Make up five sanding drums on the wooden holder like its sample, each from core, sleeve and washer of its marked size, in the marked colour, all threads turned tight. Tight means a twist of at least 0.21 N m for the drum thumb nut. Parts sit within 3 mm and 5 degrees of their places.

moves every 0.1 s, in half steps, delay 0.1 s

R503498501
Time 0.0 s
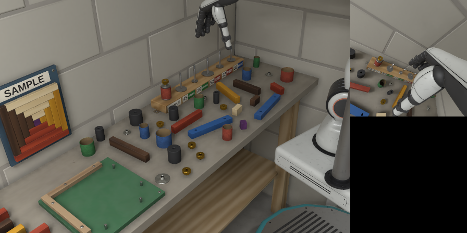C533 R526637592500600500443500582136t521485675i530648677m506649678r482650673l460647646e642584524

hold
R502500499i501500500m501500500r500485502l500497502
Ri503500500m502500500r501441491l502469509
Rm503500500r502416458l509424494
Ri503501500r503429424l511414454
Rr501468434l507445436
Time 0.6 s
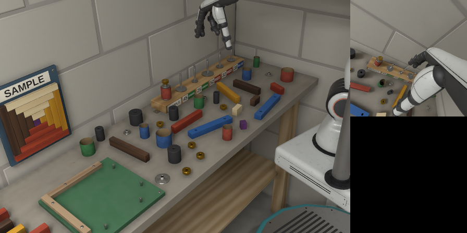C533 R526638592500600500443500583136t521485675i533648677m508649678r484573647l466588650e642584524

Rr501494465l501486451
Rl499502478
Ri500499500r501500497l501501492
R497504493500502500500t500506502i500494501m500494500l501500495
R491512480500504500500t500511502i500489501m500488500
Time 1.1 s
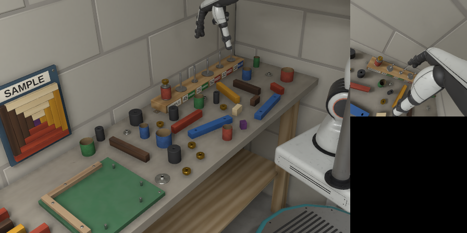C533 R526638591500600500444500583136t521484675i534645678m509649678r486556594l469555586e642584524

R485522465500508500500t500511501i500493499m500488500
R477530451500512500500t500511500m500488500
R470536439500516500500t500509499i500494498m500488500
R467542431500522500500t500511500i500489500m500488500
R465546426498526501500t500511500i500488500m500488500
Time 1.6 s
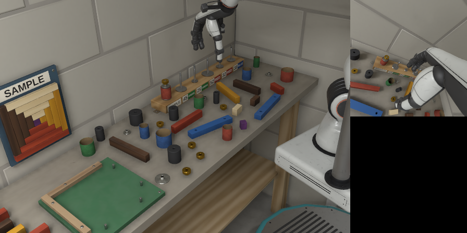C533 R520645579500600501454499589107t522502677i533631678m509629678r486557593l469555584e641584526

R465548426497528499500t500512500i500487500m500488500
R465548426497532499500t500511500i500488500m500490500
R465546428497532499500t500509500i500495500m500495500
R467546427497532499500t500503500i500496500m500497500
R466544430497532499500t500502500
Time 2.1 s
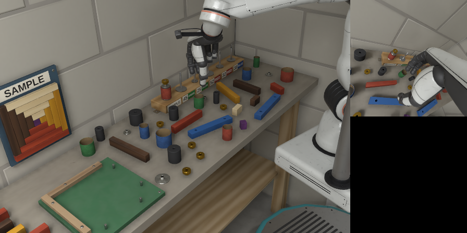C533 R509660556500600501485499599075t522519677i533615678m509614678r486557593l469555584e621583529

R466544430497534499500t500507499i500494499m500495499r500501499l501500499
R465546428497534499500t500501500i500499500m500499500r500501500l501500500
R466544430497532499500i500501500m500501500r500500501
R465546428497532499500
R465546428498532501500
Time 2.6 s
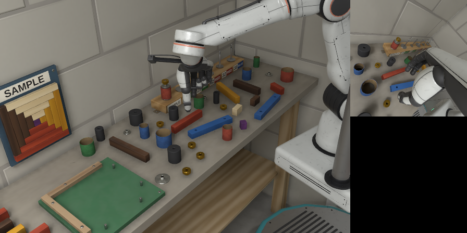C533 R500671538500600501515499599071t522520677i533612678m509613678r486557594l470555584e602587524

R464548424498530501500
R466544430496526500500
R467544431496524500500
R471538441496518500500
R474532448496512502500
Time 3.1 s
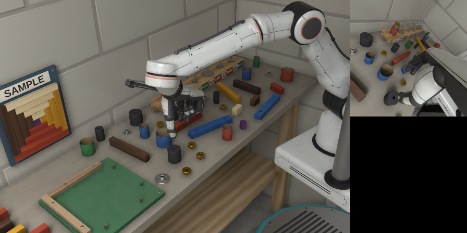C533 R489685516500600501542499591072t522520677i533613678m509613678r486557594l470555585e577602513

R480524463496508502500
R487516473496506502500
R492508486
R498502496498500501500
hold
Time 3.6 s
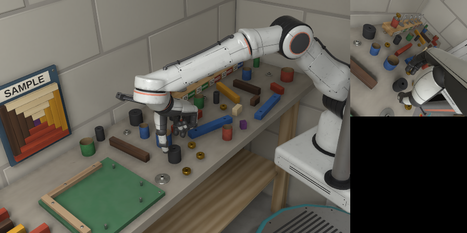C533 R486689509500600501546500589072t522520677i533613678m509613678r486557594l470555585e572607510

hold
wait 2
R503498501
R503496501
hold
R503498501
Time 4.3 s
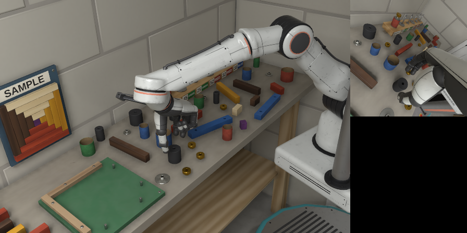C533 R486689509500600500546500589072t522520677i533613678m509613678r486557594l470555585e572607510

hold
hold
R503512503
R503526503
R503536503
R501538502
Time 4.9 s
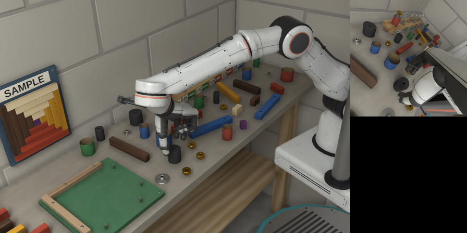C533 R486693510500600500546500589072t522520677i533613678m509613678r486557594l470555585e572607510

R503534501
R503522501
R502508499
hold
hold
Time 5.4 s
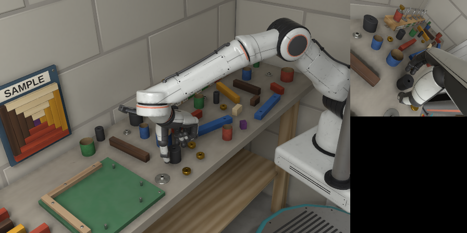C533 R486700510500600500546500589072t522520677i533613678m509613678r486557594l470555585e570608509

hold
Rt500505500i500495500m500495500
hold
Rt500505500m500495500
Rt500504500i500496500m500495500
Rt500504500i500496500m500495500
Rt500504500i500496500m500495500
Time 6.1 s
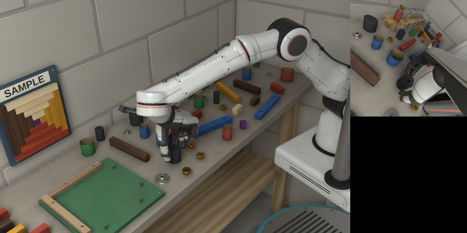C533 R486699510500600500546500589061t522525677i533608678m509607678r486557594l470555585e571608509

Rt500504500i500496500m500495500
Rt499504500i500496500m500495500
Rt499504500i500496500m500495500
Rt500505500i500496500m500495500
Rt500505500i500496500m500495500
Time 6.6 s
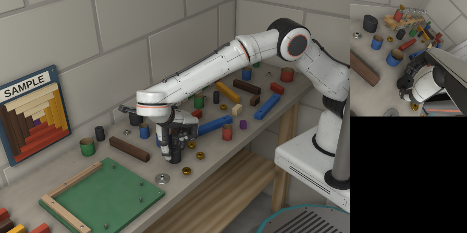C533 R486699510500600500546500589048t521531677i533601678m508599678r486557594l470555585e571608509

Rt500505500i500496500m500495500
Rt500505500i500496500m500495500
Rt500500499i500496500m500501500
Ri500496500
Rt500502499i500501500m500499499
